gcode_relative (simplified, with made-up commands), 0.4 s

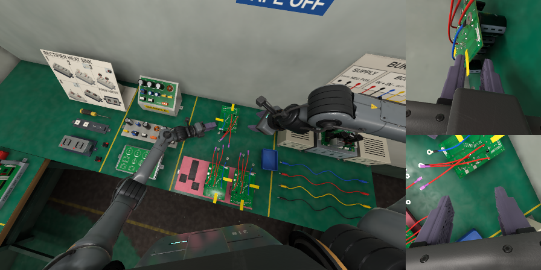R 416 -265 283, 39 11 -91, 71 -66 23, 56. L 506 -107 65, 24 -92 -30, -8 29 -95, 24. Base. Camera 211 -7 818, 31 -4 -95, -14 -99 0

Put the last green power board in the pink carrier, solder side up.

T2 G91 G1 X8.5 Y-33.5 Z-10.9
